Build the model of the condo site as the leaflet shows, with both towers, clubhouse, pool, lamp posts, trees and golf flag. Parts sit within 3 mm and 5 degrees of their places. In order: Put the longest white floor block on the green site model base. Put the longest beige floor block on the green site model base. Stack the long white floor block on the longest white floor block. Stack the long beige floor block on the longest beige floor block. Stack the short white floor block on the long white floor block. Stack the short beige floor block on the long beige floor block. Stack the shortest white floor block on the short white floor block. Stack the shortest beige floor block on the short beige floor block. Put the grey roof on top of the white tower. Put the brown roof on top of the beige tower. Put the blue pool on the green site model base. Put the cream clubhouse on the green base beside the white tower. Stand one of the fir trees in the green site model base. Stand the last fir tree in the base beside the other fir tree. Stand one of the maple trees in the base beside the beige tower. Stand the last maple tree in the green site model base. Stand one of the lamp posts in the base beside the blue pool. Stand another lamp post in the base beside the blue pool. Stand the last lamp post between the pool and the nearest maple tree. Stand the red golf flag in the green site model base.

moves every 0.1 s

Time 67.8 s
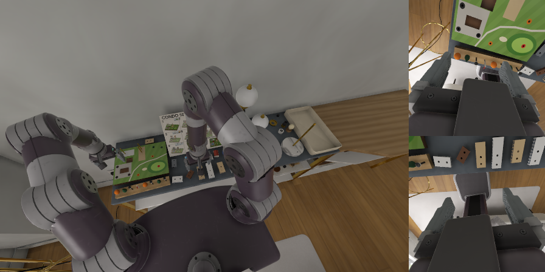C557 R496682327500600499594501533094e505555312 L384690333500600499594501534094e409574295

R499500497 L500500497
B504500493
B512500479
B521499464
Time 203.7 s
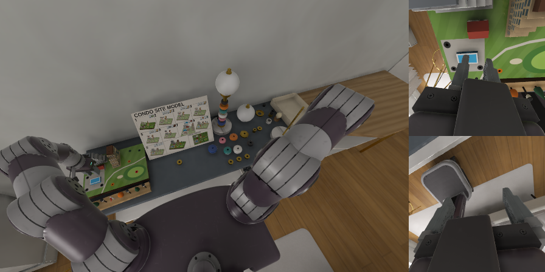C556 R576684314500600500600500508094e570557309 L360695322499600501600501503030e394585295

L512497444499533500500
L512498443499534500500
L513498444499533500500
L512498447499531500500
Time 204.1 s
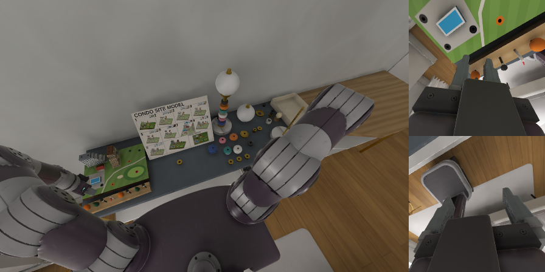C556 R577684314500600500600500508094e570557309 L365694299500600501590501456030e393575284

L509498459499524500500
L506498472499516500500
L503499486499508500500
L502500495499503500500
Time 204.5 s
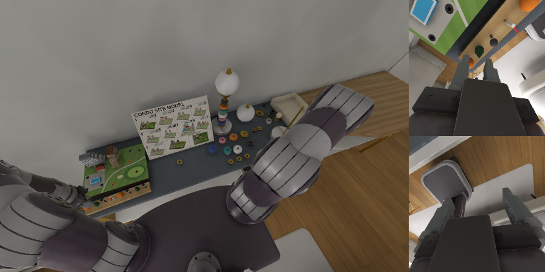C556 R576684314500600500600500508094e570557309 L367694290500600501579501438030e392572277

hold
hold
L503503499
L505507499
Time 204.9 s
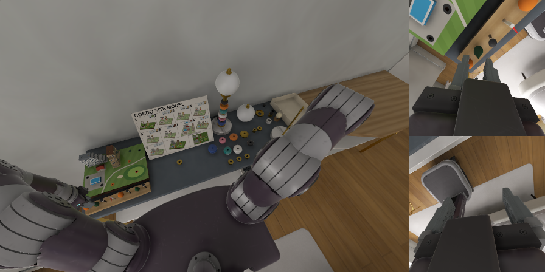C556 R576684314500600500600500508094e570557309 L368695289500600500579500438030e392573277

L504512500
L502517500
L501519499
L500519499
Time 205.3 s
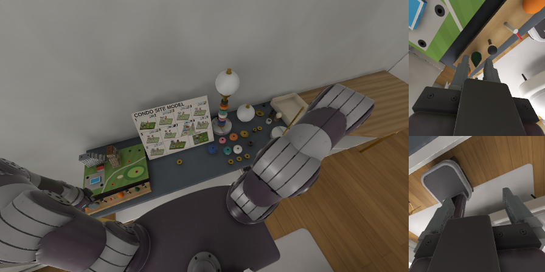C556 R576684314500600500600500508094e571557309 L369702289500600500579500438030e390578278

L500515500500500500500
L501511500
L500506500
L500504499
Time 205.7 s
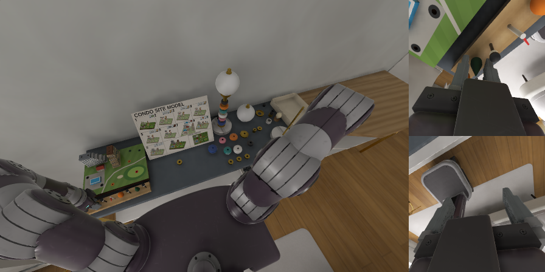C556 R576684314500600500600500508094e571557309 L369707289500600500579500438030e389583279

hold
hold
hold
L501499500500500500470
hold
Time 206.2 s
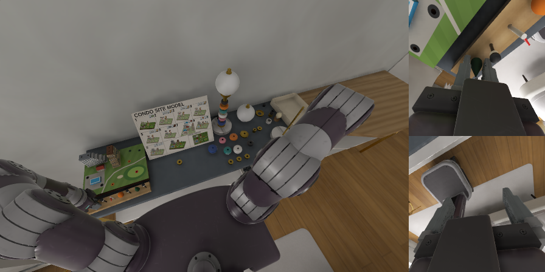C556 R576684314500600500600500508094e570557309 L369707289500600500579500438021e388584279

hold
hold
L500497499
L500494499
L500490499
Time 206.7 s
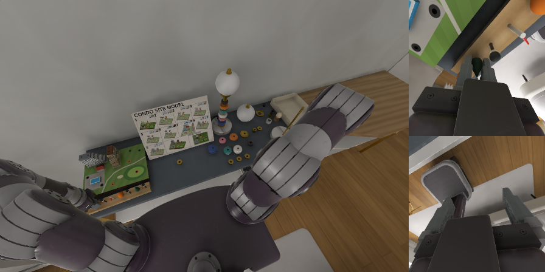C556 R577684314500600500600500508094e571557309 L369706289500600500579500438021e389582279

L501486500
L502479503
L503472509
L507473523
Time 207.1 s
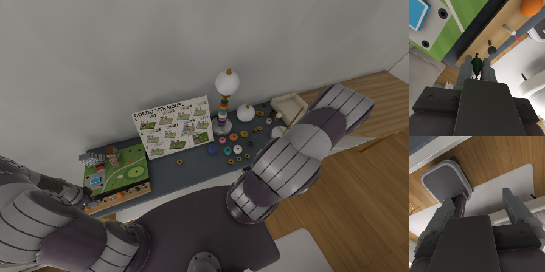C556 R577684314500600500600500508094e571557309 L369697291500600500579500438021e392575279

L511480540
L513486552500501499500
L515489556
L515491556
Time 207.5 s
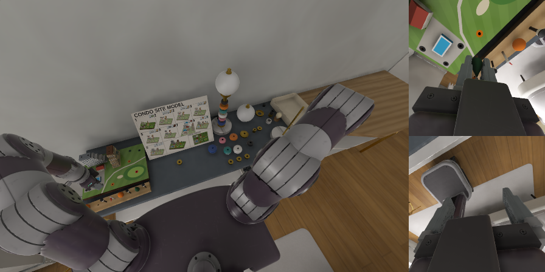C556 R576684314500600500600500508094e570557309 L374691311500600499578499438021e400572290

L515491556501501500500
L515491556
L515491555
L515493555501501499500
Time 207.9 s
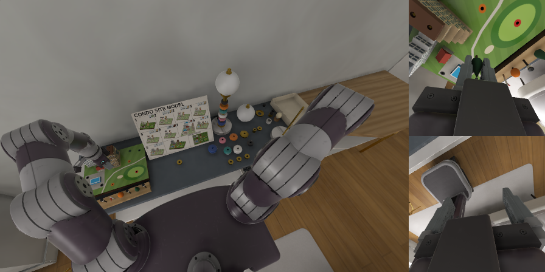C556 R576684314500600500600500508094e570557309 L380687335500600499578499437021e407575301

L515496556
L514505554
L513518549501501500500
L511524539
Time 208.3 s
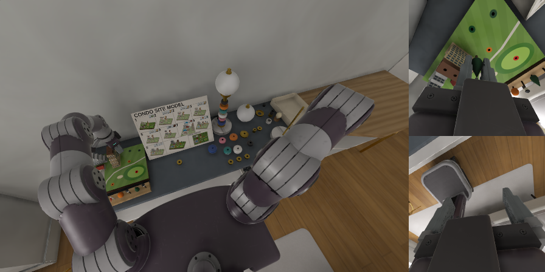C556 R576684314500600500600500508094e570557309 L386689358500600498577499436021e412587312

L508520528
L504512516
hold
L500501500
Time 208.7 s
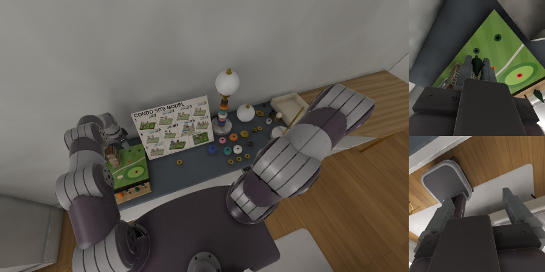C556 R576684314500600500600500508094e571557308 L388695366500600499576499436021e414597316

L500500499501500500500
hold
hold
L499508499500500499500
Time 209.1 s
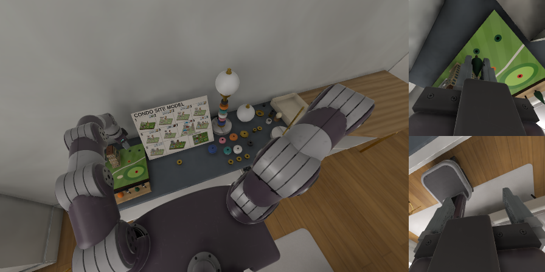C556 R576684314500600500600500508094e570557308 L388695366500600500576500436021e414597316

L498516498500500497500
L498515498
L499510499
L500506499
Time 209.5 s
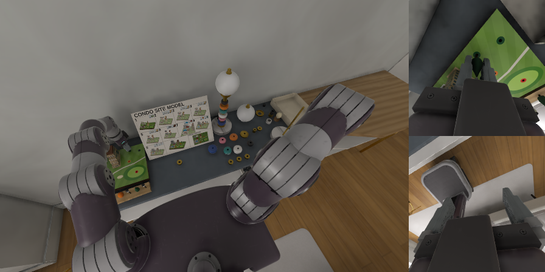C556 R576684314500600500600500508094e571557308 L388701366503600500576498436021e412603316

L501504499
L500504499
L500504499
hold
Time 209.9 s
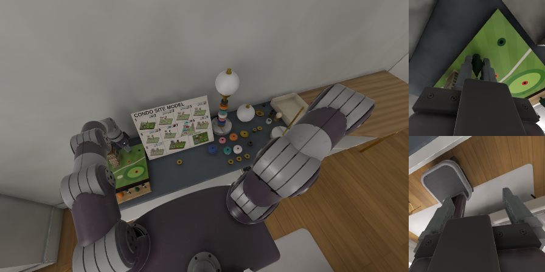C556 R576684314500600500600500508094e570557308 L388703366503600500576498436021e412605317

hold
hold
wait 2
L500504499
L500509499
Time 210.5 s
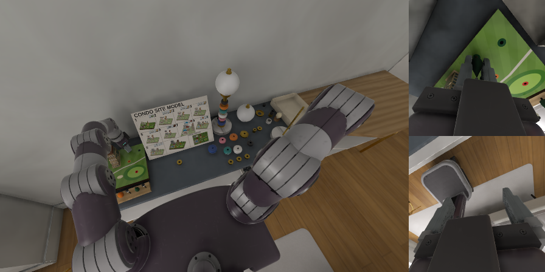C556 R576684314500600500600500508094e570557308 L388705366503600500576498436021e412606317

hold
L500501499500500500510
L500500499
hold
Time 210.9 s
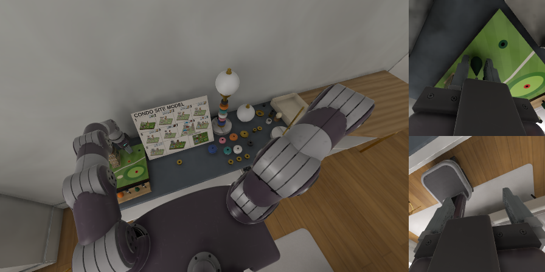C556 R576684314500600500600500508094e570557308 L388707366503600499576498436031e412608317

hold
hold
hold
hold
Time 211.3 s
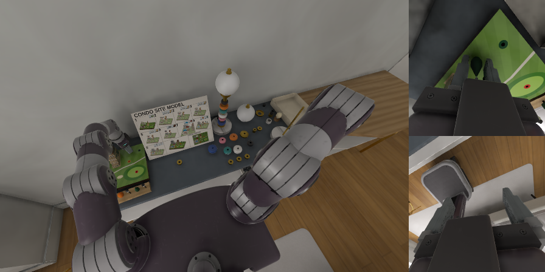C556 R576684314500600500600500508094e570557308 L388707366503600499576498436031e412608317

hold
L499498499
hold
hold
